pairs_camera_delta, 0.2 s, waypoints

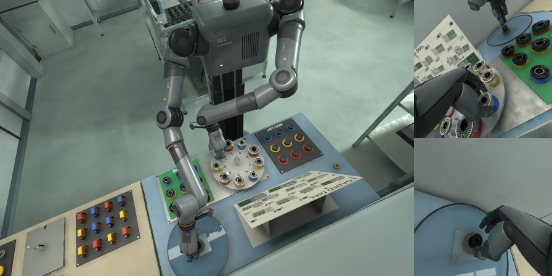R -45 438 812, 14 53 83, -10 85 -53, 44, tips 16 16 124, 26 77 124, 6 77 125, -13 40 66. L 55 74 1011, 13 54 83, -41 -74 54, 31, tips 17 -22 124, 25 -69 124, 6 -69 125, -14 -43 56. Base. Camera 932, -14 -54 -83

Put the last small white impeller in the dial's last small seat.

R: position x=+0 y=+0 z=+0 grip=+1 thumb thumb_x=+0 thumb_y=+0 thumb_z=+0 index index_x=+0 index_y=+0 index_z=+0 middle middle_x=+0 middle_y=+0 middle_z=+0 ring ring_x=+0 ring_y=+0 ring_z=-1 | L: position x=+1 y=+0 z=+0 rotation rx=-0.1 ry=-0.1 rz=+0.0 grip=-15 thumb thumb_x=+1 thumb_y=-14 thumb_z=-3 index index_x=+0 index_y=+6 index_z=-1 middle middle_x=+0 middle_y=+8 middle_z=-3 ring ring_x=+0 ring_y=+0 ring_z=+0 | base forward=+0 left=+0 turn_left=+0.0
